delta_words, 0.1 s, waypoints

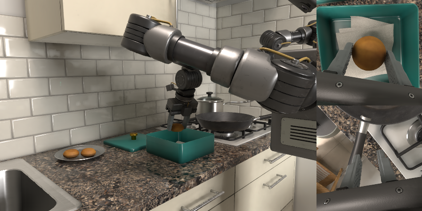R 504 148 1218, 1 100 0, -31 0 95, 28. L 70 217 988, -18 91 38, 91 0 42, 57. Camera 324, 0 13 99, 100 2 0

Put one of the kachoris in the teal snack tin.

R right 0 tipaway 0 L right 30 down 3 away 7 ccw 1 close 1
